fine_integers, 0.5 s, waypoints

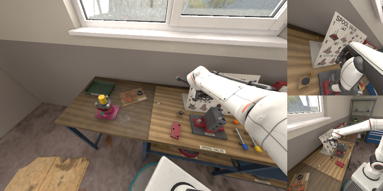R 557 149 182, -1 -15 -99, 97 -25 3, 27, tips 23 30 158, 24 96 157, 9 62 106, -14 57 94, -31 55 85. Base. Camera 6 203 687, 56 40 -73, 58 -82 0
55739,14929,18182,23987,18466,-1470,2727,2280,3015,15812,2394,9585,15690,858,6159,10560,-1419,5706,9385,-3060,5539,8514,0,0,0

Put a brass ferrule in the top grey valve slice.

55797,16027,14967,19862,21977,-1500,1504,2397,4000,15309,2591,8497,15410,861,6155,10400,-1420,5704,9239,-2960,5589,8314,-5,-28,0
